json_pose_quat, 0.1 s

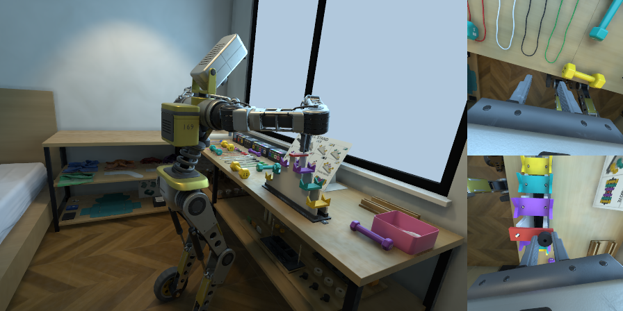R 405 -307 254, 0 0 -100, 100 5 0, 26. L 420 270 211, 0 0 -100, -14 -99 0, 52. Base. Camera -482 -937 471, 59 77 -25, 80 -59 8
{"right": {"position": [0.405, -0.307, 0.254], "rotation": [0.000, -0.688, -0.726, 0.002], "gripper": 0.026}, "left": {"position": [0.420, 0.270, 0.211], "rotation": [0.001, 0.998, -0.069, 0.000], "gripper": 0.052}, "base": [0.000, 0.000, 0.000]}

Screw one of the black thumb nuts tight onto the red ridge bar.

{"right": {"position": [0.405, -0.307, 0.251], "gripper": 0.000}}
